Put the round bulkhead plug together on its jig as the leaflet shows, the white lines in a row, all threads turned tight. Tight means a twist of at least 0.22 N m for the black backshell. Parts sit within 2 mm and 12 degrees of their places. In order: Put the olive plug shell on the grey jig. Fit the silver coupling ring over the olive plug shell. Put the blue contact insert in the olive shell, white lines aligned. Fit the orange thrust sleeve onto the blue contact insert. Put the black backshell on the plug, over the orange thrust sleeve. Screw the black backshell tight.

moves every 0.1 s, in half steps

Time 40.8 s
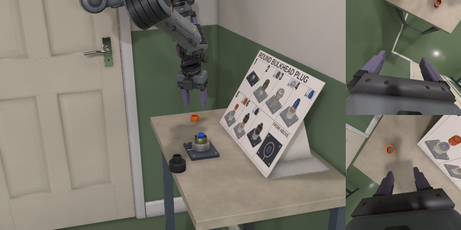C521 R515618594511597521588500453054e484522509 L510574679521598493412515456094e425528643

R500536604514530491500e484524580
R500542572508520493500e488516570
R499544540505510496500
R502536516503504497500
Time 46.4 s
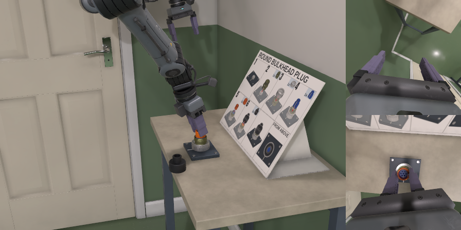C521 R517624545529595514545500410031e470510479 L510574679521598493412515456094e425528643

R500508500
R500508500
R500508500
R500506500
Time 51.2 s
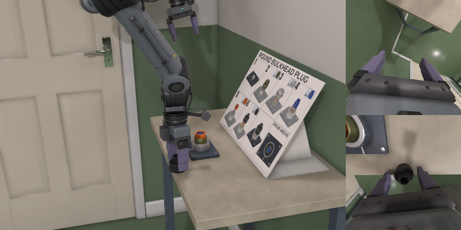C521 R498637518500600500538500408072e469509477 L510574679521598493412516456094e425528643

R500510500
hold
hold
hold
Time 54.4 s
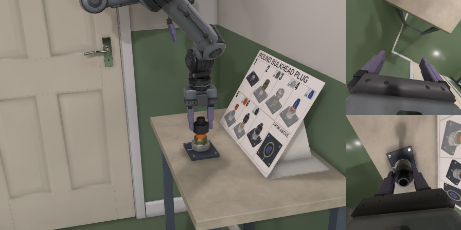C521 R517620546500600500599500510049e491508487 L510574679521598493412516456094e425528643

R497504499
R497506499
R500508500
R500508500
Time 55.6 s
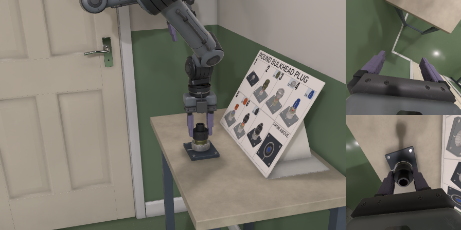C521 R516626545500600500599500510049e491510490 L510574679521598493412515456094e425528643

hold
R500502500
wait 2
R500502500500524500500
R502502499500552500500
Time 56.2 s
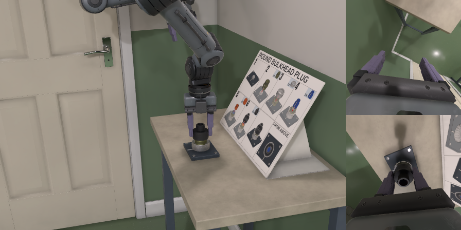C521 R517626545500600500600500498049e490510490 L510574679521598493412515456094e425528643

R500502500500578500500
R500502500500596500500
R500502500500604500500
R500502500500606500500
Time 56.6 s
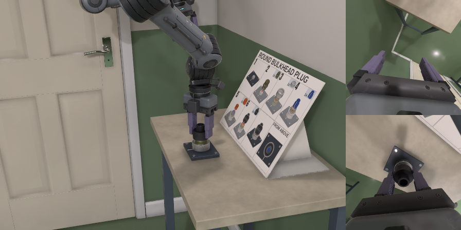C521 R517626545500600500573500432049e483514490 L510574679521598493412515456094e425528643

R500502500502606499500e446526510
R500502500502606499500
R500502500500606500500
R500502500500606500500e443526524
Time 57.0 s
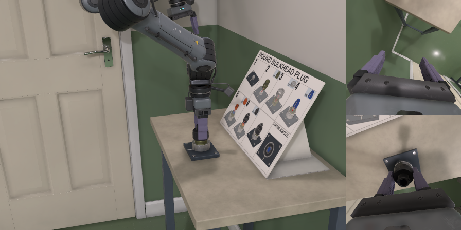C521 R517626545500600500501500400049e472519493 L510574679521598493412515456094e425528643

R498502501500606500500
R498502501500606500500
R498502501500606500500e438524541
R498502501500606500500
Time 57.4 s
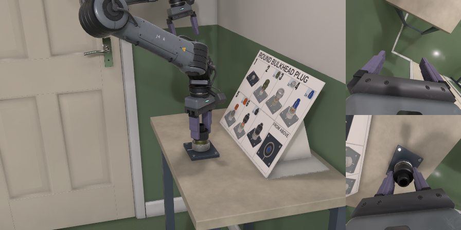C521 R517626545500600499428500431049e458524500 L510574679521598493412515456094e425528643

R498502501502606499500
R498502501502606499500
R499502503500604500500e449514560
R499502503500606500500
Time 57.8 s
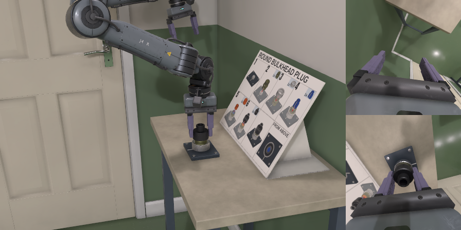C521 R517626545500600499400500505049e446528511 L510574679521598493412515456094e425528643

R499502503500606500500
R499502503502604499500
R499502503502606499500
R499502503500606500500
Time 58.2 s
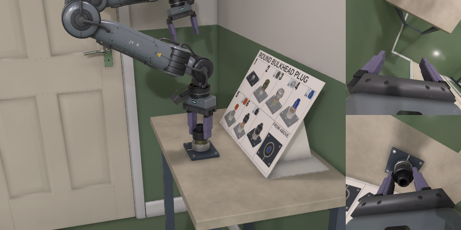C521 R516626545500600500435501576049e439529524 L510574679521598493412515456094e425528642

R501502502501606502500
R501502502502602499500
R499502503500588500500
R501502502500570500510
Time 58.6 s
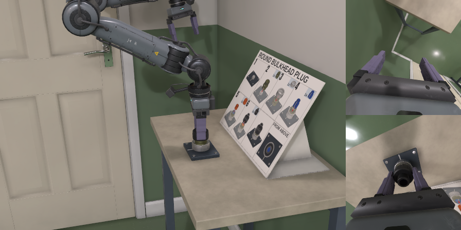C521 R516626545500600500501500600049e437529536 L510574679521598493412516456094e425528642

R501502502500548500500
R501502502500526500500
R501502502500506500500
R503500501500488500500
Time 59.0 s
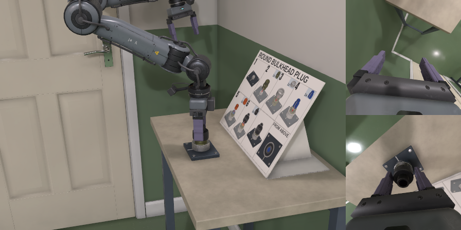C521 R516626545500600500516500599059e437529540 L510574679521598493412515456094e425528642

R500500500500462500500
R499498498500438500500
R501498497502414499500
R502500499502396499500
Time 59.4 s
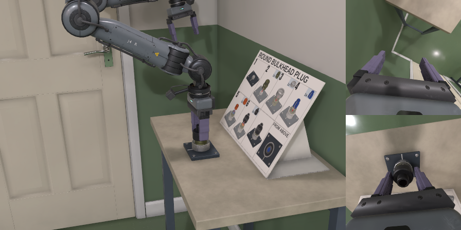C521 R516626545500600500463500593059e437529532 L510574679521598493412515456094e425528643

R502500499500390500500
R499500498500388500500
R499500498500388500500
R502500499500388500500e530496447
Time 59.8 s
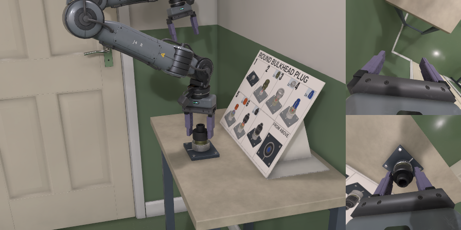C521 R516626545500600499405501531059e442529518 L510574679521598493412515456094e425528642

R504500501501388502500
R503500501501388502500
R502500499502390499500
R500500500502390499500
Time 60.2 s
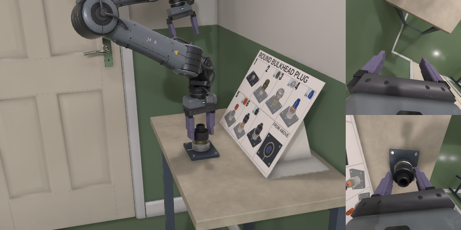C521 R517626545501600500415501447059e452526505 L510574679521598493412515456094e425528643

R501500502501388502500
R503500501501388502500e563480461
R503500501500390500500
R499500503500388500500
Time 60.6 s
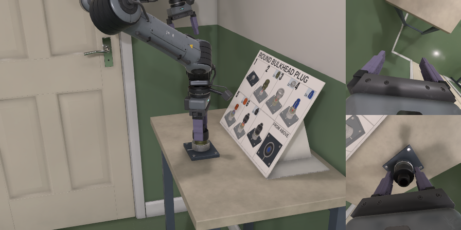C521 R517626545500600499486500401059e466521495 L510574679521598493412515456094e425528643

R501498502500388500500e562474476
R501500502501388502500
R499500503501388502500
R502500499502390499500e549476489
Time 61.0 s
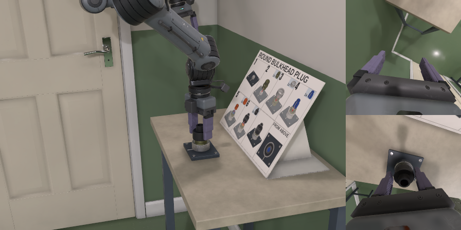C521 R517626545500600500567500426059e480515491 L510574679521598493412516456094e425528643

R500500500500388500500
R497500503500392500500
R501498502501410502500
R499500498501430502477
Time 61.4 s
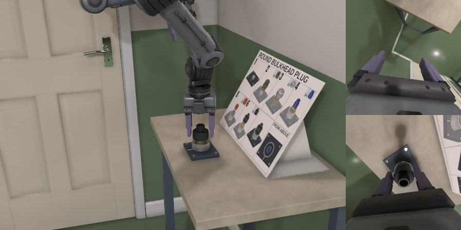C521 R517626545500600500600500492059e490510490 L510574679521598493412516456094e425528643

R500500500500452500500
R498500501500472500500
R500500500500488500500
R500500500
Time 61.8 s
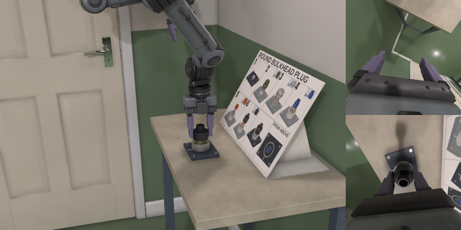C521 R516626545500600500599500511050e492509490 L510574679521598493412516456094e425528643

R500500500
Re491504499
hold
hold
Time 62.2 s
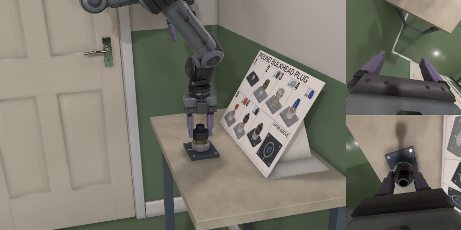C521 R516626545500600500599500511049e491509490 L510574679521598493412516456094e425528643

hold
R500500500500524500500
R500500500500552500500
R500500500500578500500
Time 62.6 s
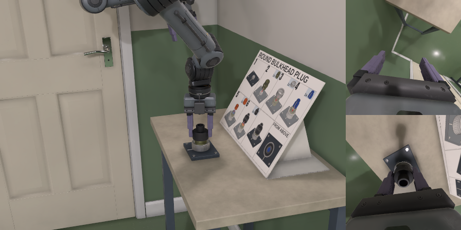C521 R517626545500600500599500483049e490510490 L510574679521598493412515456094e425528643

R500500500500596500500
R500500500500602500500e456522503
R500500500500604500500
R500500500500604500500
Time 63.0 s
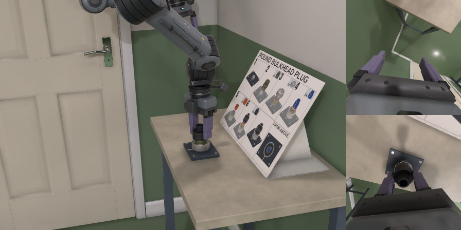C521 R517626545500600500557500418049e481515491 L510574679521598493412515456094e425528643

R500500500500604500500e447524512
R498500501500604500500
R498500501500604500500
R498500501502604499500e442526527
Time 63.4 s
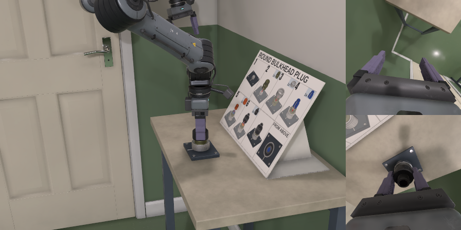C521 R517626545501600500481500402049e469520494 L510574679521598493412515456094e425528643

R499500503502604499500
R499502503501604502500
R499500503501604502500e440524547
R499500503500604500500
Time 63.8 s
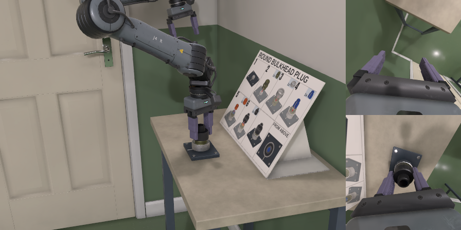C521 R517626545500600499416500446049e456525502 L510574679521598493412515456094e425528643

R499500503502604499500
R499500503502604499500
R499500504500604500500
R499500504500604500500e459508563
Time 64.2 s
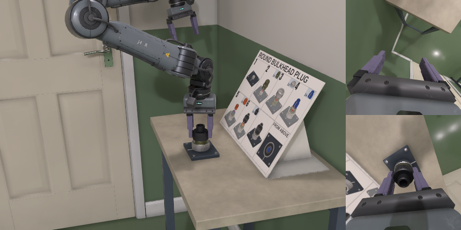C521 R516627545500600499403500524049e445528513 L510574679521598493412516456094e425528643

R499500504500604500500
R499500504502604499500
R501500504502604499500
R501500504500604500500
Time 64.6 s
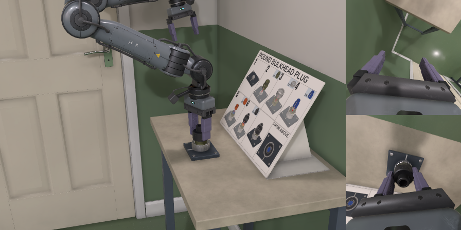C521 R516627545500600500450500587049e438529526 L510574679521598493412515456094e425528643

R501500504500602500500
R501500504502588499500
R501500504502568499510
R501500504500546500500
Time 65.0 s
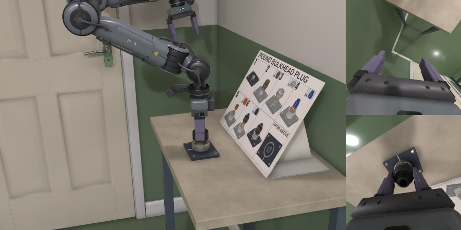C521 R516627545500600500509500600049e437529538 L510574679521598493412516456094e425528643

R501500502500526500500
R503500501501504502500
R503500501501486502500
R503498501502462499500
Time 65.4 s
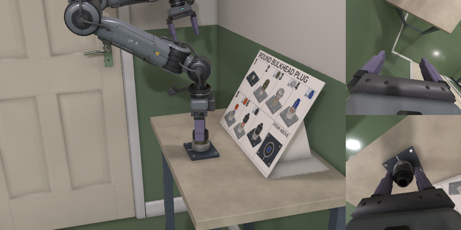C521 R516627545499600500508500600059e438529539 L510574679521598493412516456094e425528643

R500498500502438499500
R501500497499414498500
R502500499499396498500
R500500500500390500500
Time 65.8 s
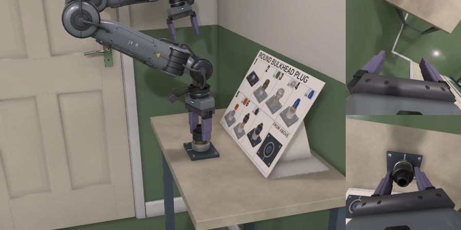C521 R516627545500600499442501581059e438529528 L510574679521598493412515456094e425528643

R500500500501388502500
R502500499501388502500
R502500499502390499500
R502500499502390499500e536492447
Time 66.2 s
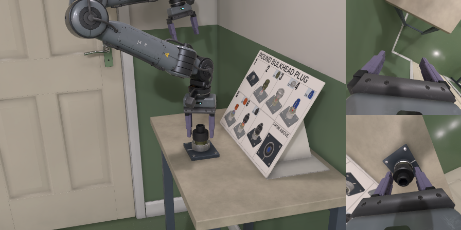C521 R516627545501600500400501508059e445528514 L510574679521598493412515456094e425528643

R500500500501390502500
R501500502501390502500
R503498501500388500500
R502500499500388500500e560480453
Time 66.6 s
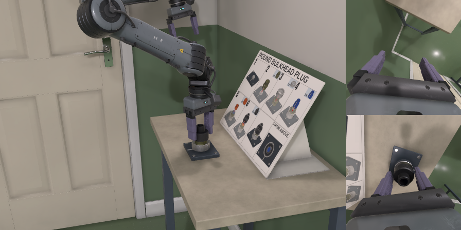C521 R517627545500600499430500429059e456525502 L510574679521598493412515456094e425528643

R501500502503390501500
R499500503503390501500
R502500499500390500500
R501500502500390500500e558476478
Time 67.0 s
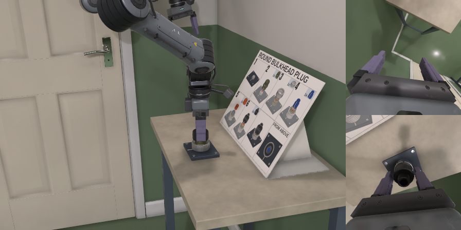C521 R517627545500600500509500400059e471519493 L510574679521598493412516456094e425528643

R501500502500388500500
R499500503501388502500
R500498500501388502500e548476492
R500498500500390500500
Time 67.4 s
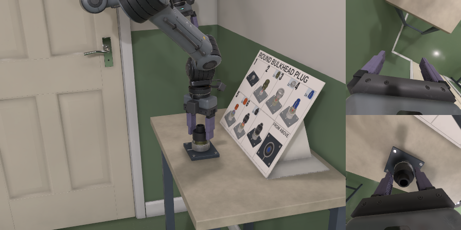C521 R517627545500600500582500442059e483514491 L510574679521598493412516456094e425528643

R498500501502392499500
R501500502502408499500
R500500500500430500477
R498500501501454502500
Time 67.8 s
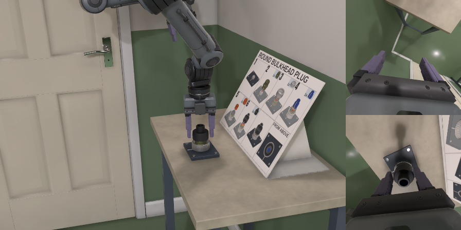C521 R516627545500600500600500502059e491510490 L510574679521598493412516456094e425528643

R500500500501474502500
R502500499500488500500
hold
hold
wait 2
